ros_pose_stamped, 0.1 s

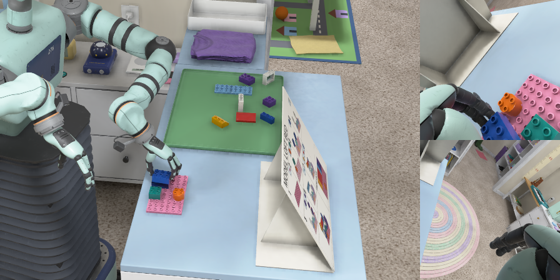R 413 -392 271, 0 0 -100, 93 -38 0, 81, tips 13 -10 103, 18 89 104, 3 90 105. L 496 -84 61, -1 1 -100, -99 -12 0, 42, tips 12 -12 104, 18 -66 105, 3 -67 105. Base. Camera 1026 -1397 1204, -23 77 -59, 95 31 3
right_pose: {position: {x: 0.4133, y: -0.3916, z: 0.2712}, orientation: {x: -0.830, y: -0.558, z: 0.000, w: 0.001}}
right_gripper: {position: 0.0806}
right_thumb: {thumb_x: 0.0127, thumb_y: -0.0104, thumb_z: 0.1033}
right_index: {index_x: 0.0178, index_y: 0.0890, index_z: 0.1043}
right_middle: {middle_x: 0.0034, middle_y: 0.0896, middle_z: 0.1053}
left_pose: {position: {x: 0.4955, y: -0.0838, z: 0.0607}, orientation: {x: -0.747, y: 0.665, z: 0.007, w: 0.003}}
left_gripper: {position: 0.0419}
left_thumb: {thumb_x: 0.0125, thumb_y: -0.0118, thumb_z: 0.1044}
left_index: {index_x: 0.0181, index_y: -0.0659, index_z: 0.1051}
left_middle: {middle_x: 0.0032, middle_y: -0.0666, middle_z: 0.1049}
base: {forward: 0.0000, left: 0.0000, turn_left: 0.000}

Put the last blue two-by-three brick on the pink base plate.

right_pose: {position: {x: 0.4133, y: -0.3913, z: 0.2714}, orientation: {x: -0.830, y: -0.558, z: 0.000, w: 0.001}}
right_thumb: {thumb_x: 0.0126, thumb_y: -0.0103, thumb_z: 0.1033}
left_pose: {position: {x: 0.5031, y: -0.1293, z: 0.0599}, orientation: {x: -0.767, y: 0.642, z: 0.001, w: 0.002}}
left_gripper: {position: 0.0274}
left_thumb: {thumb_x: 0.0146, thumb_y: -0.0373, thumb_z: 0.0982}
left_index: {index_x: 0.0175, index_y: -0.0476, index_z: 0.1011}
left_middle: {middle_x: 0.0033, middle_y: -0.0573, middle_z: 0.1029}
base: {forward: -0.0001, left: -0.0001, turn_left: 0.000}
